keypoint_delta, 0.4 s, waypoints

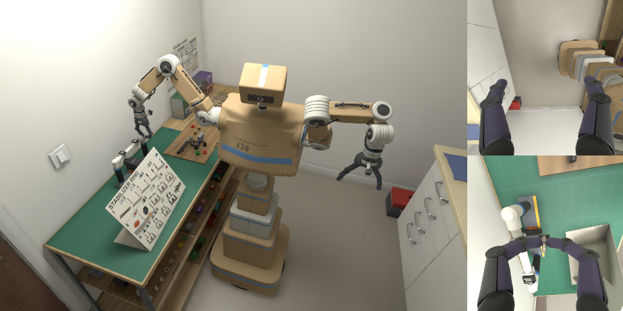R -491 941 1262, 0 100 0, 87 0 -50, 6, tips 0 -13 129, 0 10 130. L 499 780 759, 0 100 0, -94 0 33, 126, tips 0 75 146, 0 -74 147. Base. Camera 1164, 1 65 76, 100 -1 0

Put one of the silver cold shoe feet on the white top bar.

R453457435517499505482499491t500507496i500487493 L500500501499499499499499499 B500500500
